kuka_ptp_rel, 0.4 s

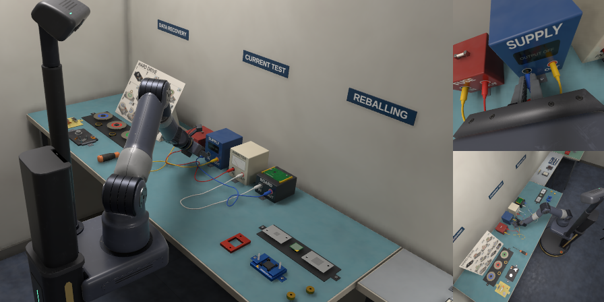R joints -40 59 74 -83 28 -71, 631 341 52, 76 3 -64, 3 -100 0, 10. Torso joints 529. Base. Camera -516 -1078 1018, 59 66 -46, 76 -64 6

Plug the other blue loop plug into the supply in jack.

PTP_REL {A1 1.08, A2 1.13, A3 -2.84, A4 2.71, A5 -0.58, A6 -3.88}
GRIP(0.3)
